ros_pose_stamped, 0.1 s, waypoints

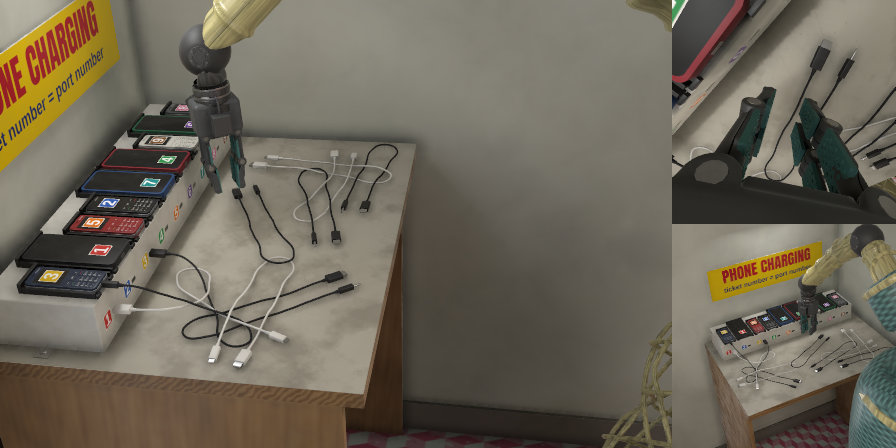R 843 -448 77, -4 8 -100, -98 -22 2, 30. Base. Camera 825 929 802, -11 -85 -52, -99 15 -4
pose: {position: {x: 0.8434, y: -0.4482, z: 0.0771}, orientation: {x: -0.779, y: 0.625, z: 0.041, w: 0.018}}
gripper: {position: 0.0299}
base: {forward: 0.0000, left: 0.0000, turn_left: 0.000}

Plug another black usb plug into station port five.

pose: {position: {x: 0.8250, y: -0.4885, z: 0.0601}, orientation: {x: -0.759, y: 0.650, z: 0.038, w: 0.024}}
